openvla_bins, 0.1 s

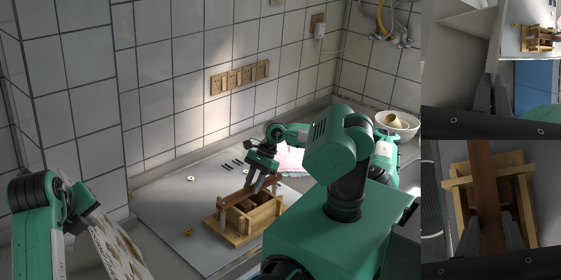R 139 164 1566, -36 92 16, -65 -37 67, 29. L -252 172 949, 18 40 90, 76 -63 13, 3. Base. Camera 1048, 1 -87 -49

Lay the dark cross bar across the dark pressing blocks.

128 132 129 128 128 128 0 128 128 128 128 128 128 1 128 128 128
